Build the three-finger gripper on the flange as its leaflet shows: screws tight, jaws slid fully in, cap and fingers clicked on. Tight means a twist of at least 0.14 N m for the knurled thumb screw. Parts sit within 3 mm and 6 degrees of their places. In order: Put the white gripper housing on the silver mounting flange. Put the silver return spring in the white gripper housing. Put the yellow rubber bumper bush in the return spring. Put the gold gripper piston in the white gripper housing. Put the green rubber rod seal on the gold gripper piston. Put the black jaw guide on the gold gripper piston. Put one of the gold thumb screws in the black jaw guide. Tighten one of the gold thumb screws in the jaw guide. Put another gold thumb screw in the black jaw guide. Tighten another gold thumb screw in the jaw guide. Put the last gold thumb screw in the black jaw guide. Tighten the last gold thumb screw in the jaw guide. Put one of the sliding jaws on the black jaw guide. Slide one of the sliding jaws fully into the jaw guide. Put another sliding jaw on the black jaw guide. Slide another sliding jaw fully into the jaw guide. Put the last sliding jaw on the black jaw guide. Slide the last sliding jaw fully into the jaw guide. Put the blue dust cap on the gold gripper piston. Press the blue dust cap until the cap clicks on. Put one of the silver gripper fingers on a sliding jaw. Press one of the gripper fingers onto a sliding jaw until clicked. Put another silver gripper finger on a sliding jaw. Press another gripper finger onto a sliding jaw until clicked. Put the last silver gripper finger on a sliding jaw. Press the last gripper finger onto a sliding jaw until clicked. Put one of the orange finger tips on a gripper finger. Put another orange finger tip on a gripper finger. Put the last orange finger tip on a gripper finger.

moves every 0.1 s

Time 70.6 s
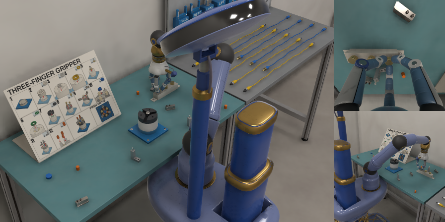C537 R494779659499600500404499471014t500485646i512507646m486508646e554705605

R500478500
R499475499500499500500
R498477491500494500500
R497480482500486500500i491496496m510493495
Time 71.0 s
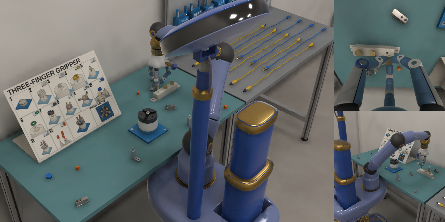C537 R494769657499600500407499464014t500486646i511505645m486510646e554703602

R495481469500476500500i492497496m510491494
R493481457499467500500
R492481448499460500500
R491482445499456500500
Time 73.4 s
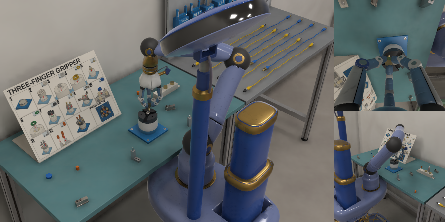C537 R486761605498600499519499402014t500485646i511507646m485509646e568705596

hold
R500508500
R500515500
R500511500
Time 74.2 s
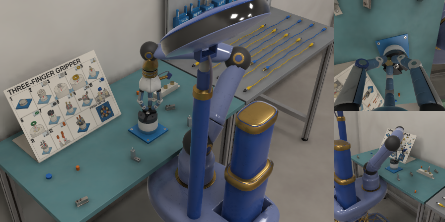C537 R486765605498600500496500400014t500486646i512507646m486509646e568703594

R497500499501557499500
R498500501500558500500t499505498i496501499m505493496
R498500501500558500500i496501499e486480464
R498500501500557500500m504493497
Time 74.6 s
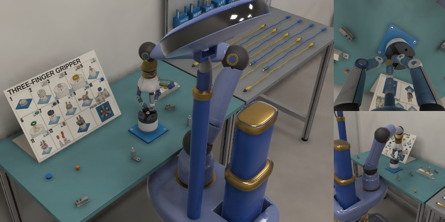C537 R486765605499600500422500438015t500485646i513506647m487509646e562693578

R499500501500557500500
R499500501500557500500e485487473
R499500502501558500500t500505498m503493497
R499500502501558500500i496501499m503493498
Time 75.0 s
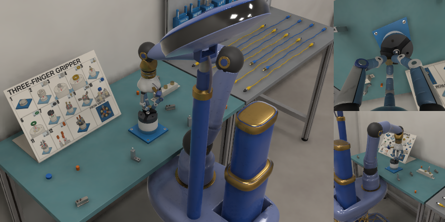C537 R486765605500600501402500518015t500485646i513507647m487509646e556687566

R500500501500558501500e488495483
R500500501500557501500
R500500501500557500500
R500500501500558500500e491497490
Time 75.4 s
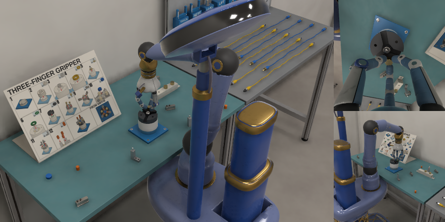C537 R486765605500600501449499586015t500485646i512508647m486509646e550685559

R501500501500558500500
R501500501500557500500
R500500500500557500500
R501500500500557500500
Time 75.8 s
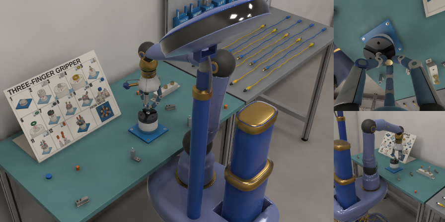C537 R486765606500600500532500595015t500485646i512508647m486509646e547684555

R500500500500557500500i498498498m503494497
R500500500500557500500e497500496
R500500499500556500500
R500500499500553500500
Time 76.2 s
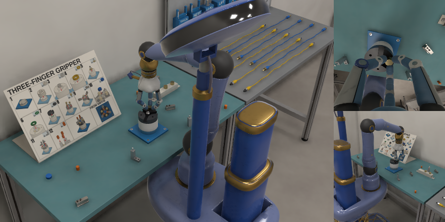C537 R486765606499600500592500539015t500485646i512508646m486510646e545684553

R499500499500533500500
R499500500500512500500
hold
hold
R500499500t500503498i498498499m503495498
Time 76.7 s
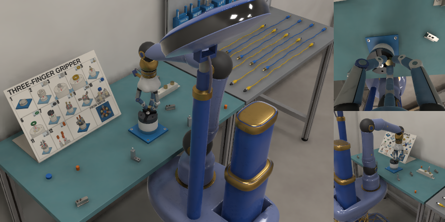C537 R486765606499600500598501519015t500485646i512508646m486510646e544684552

R500498500500496500500t500501500i499499500m501498500
R499497500500477500500t500499500i501500500m499500500
R499497500500456500500t500499500i501501500m499501500
R500498500499447501500t500499500e506500507
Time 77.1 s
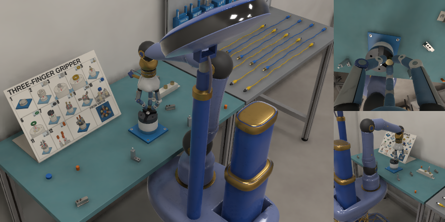C537 R486764606500600500586500551018t500484646i513509646m484510647e545684552

R501500500499445501500t500499500i501501500
R501500500499444501500
R500500500499445501500t500499500i501500500m500499500
R500500501499446501500m501499500
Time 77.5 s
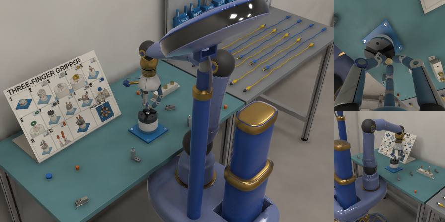C537 R486764605499600498521502598019t500483646i514509647m485511646e547684555

R500500500499445501500i501500500e507502509
R500500500500445502500
R500500501500445502500
R500500500499445502500
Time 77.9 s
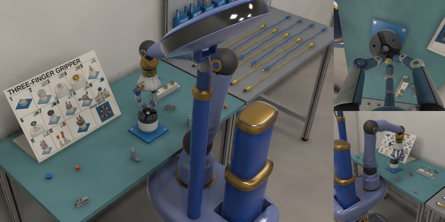C537 R486764606499600498442501582019t500482646i515509647m485510646e550685559

R500500500499445502500e509503513
R500500501500445503500
R500500501500445503500
R500500500500445503500e513507520
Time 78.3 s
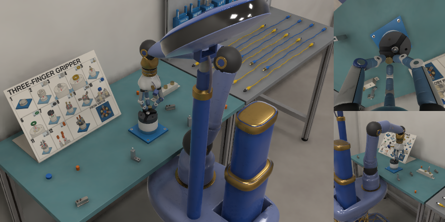C537 R486764606498600496401498512020t500482646i515509647m486510646e554686565

R500500500500445503500
R500500500500445503500e516512528
R500500500500445503500
R500500501500445504500e516519535
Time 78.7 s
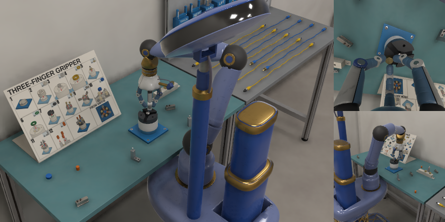C537 R486764605498600494424494435020t500482646i515510647m486510646e561691577

R500500500500445504500
R500500500500446504500
R500500500500446504500e510527539
R500500500500446504500
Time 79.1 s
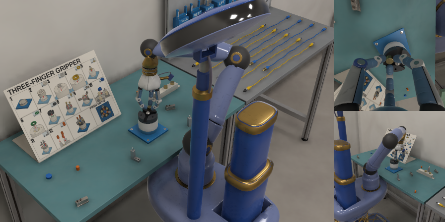C537 R486764605497600492497492400020t500482646i515510647m486510646e567702593

R500500500500446504500
R500500500500445505500
R500501500500445505500e498535538
R500501500500445505500
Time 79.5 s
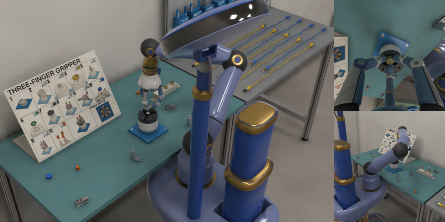C537 R486764605497599490571495430020t500482646i515510647m486510646e568716609

R500501500500449505500t500502500i498498500m501498500
R500502500500469503500t500505500i496497500m503497500
R500503500i496497500m499499500
R500502500500499500500t500505500i500499500
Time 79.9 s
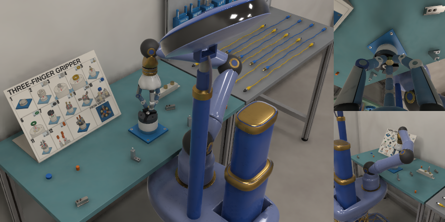C537 R486765605497599489596500472016t500485647i514508647m485509647e565725617

R500501500500504500500t500502499i496497498m505497498
R500501500500523498500t500503498i494496497m508496497
R500500499499544495500i493496497e507474477
R500500499499553494500i494498497m506496497
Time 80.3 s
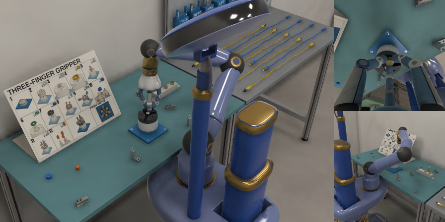C537 R486765605497599490581496442015t500486647i514506647m486509646e567719612

R500500500499555495500i492499497
R500500500499555495500i492500497m504496498e501469466
R499499500499555495500
R499499500499554495500
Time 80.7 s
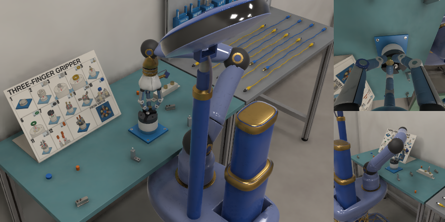C537 R486765605497599490522491403015t500486646i514507647m487509646e568705597

R500500500499554494500
R500500500499554494500e487476465
R499499500499555495500
R500499500499555495500
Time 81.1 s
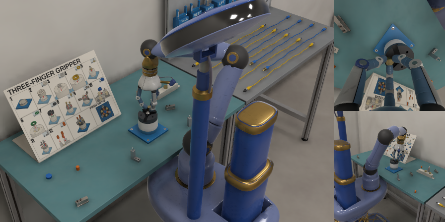C537 R486765605497600491435491424015t500485647i514508647m487508646e562694581

R499500500499554495500t500504498m502496498
R499500501498554495500e481486472
R500500501498555495500
R500500500499555494500
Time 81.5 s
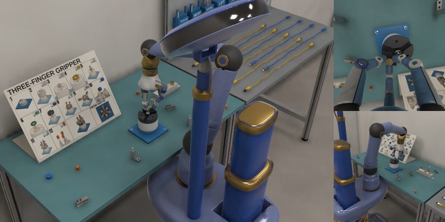C537 R486765606497599490400496497015t500484647i513508647m487507646e554687568

R500499500499555494500e485493483
R500499500498555495500
R500500501498554495500
R500500500499554494500
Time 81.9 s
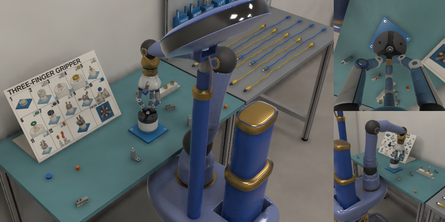C537 R486765606497599490430505571015t500484647i513508647m487507646e548685561

R500499500499554494500
R500499500499555495500i495497497m503498499
R500500500498555495500e495499496
R500500500498555494500
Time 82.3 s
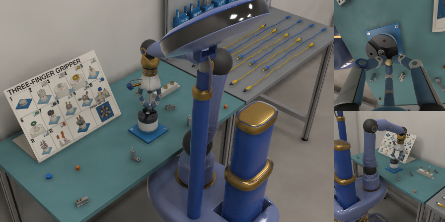C537 R486765606497600490505510599015t500484647i512508646m486507646e545684557

R500500500499555494500
R500500500499555494500t500506497i496497498
R500500500499554495500
R500500500499555495500
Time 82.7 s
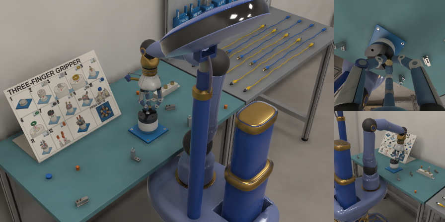C537 R486765606498600490577508564015t500485646i512508646m486508646e542683555

R500499500499551495500
R500500500499531497500
R500500500499511499500
Rt500504499i497497499
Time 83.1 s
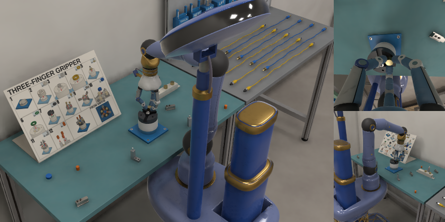C537 R486765606497599490598505520015t500485646i512508646m486508646e541683554

Ri498497499m503497499
Rt500503499i498498499m502498499
R500499500t500501499i499499499m501499499
R500497500500496500500t500500499i500501500m499500500
R500497500501477502500t500499500i501501500m499501500e505501503
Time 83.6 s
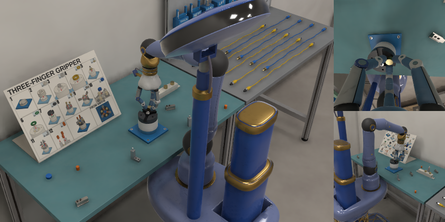C537 R486765606497599490596505526017t500484646i513509646m485508647e541683554

R500497500501457505500t500499500m499501500
R500498500501448506500t500499500
R500500500501446505500
R500500500502445505500t500499500i501500500
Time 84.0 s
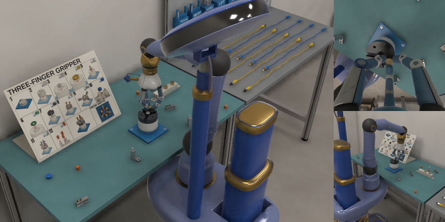C537 R486764606498599490550510586019t500483646i514509646m484509647e543683556

R500500500501445506500e507501506
R500500500501445506500t500499500i501500500
R500500500501445506500i501500500
R500500500501446505500i501500500
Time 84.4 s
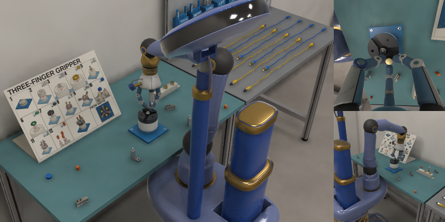C537 R486764605497599490469508595020t500482646i515509646m484509647e546684558

R500500500502446505500i501500500e509502509
R500500500502445506500
R501500500501445506500
R500500500501446505500e511505515
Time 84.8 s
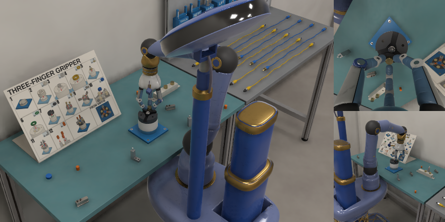C537 R486764605497600491409501542021t500482646i516509646m484509647e550685562

R500499501501446505500
R500499501501445505500
R500500500501445506500e518510524
R500500499501446506500
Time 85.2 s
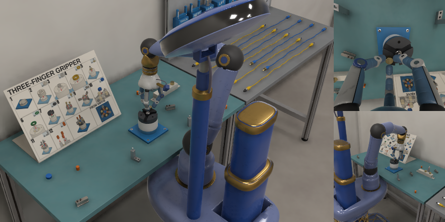C537 R486764606497599490408493461021t500482646i516509646m484509647e557688571

R500500500502445506500e520517532
R500500500502446505500
R500500500501446505500
R500500500501446505500e514525538
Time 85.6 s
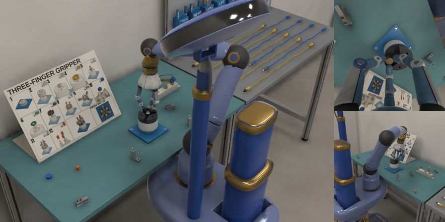C537 R486764605497599490466490406021t500482646i516509646m484509647e564696585

R500500500501445506500
R500500500501446506500
R500500500501445506500
R499500500501445505500e501532537
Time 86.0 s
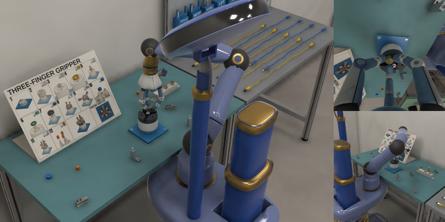C537 R486764605496599489547492412021t500482646i516509646m484509647e568709601

R499500500502446505500
R500500500502446506500
R500501499501449505500t500502500i498499500m503498500
R500502500500468503500t500505500i496498500m505497500e493521520
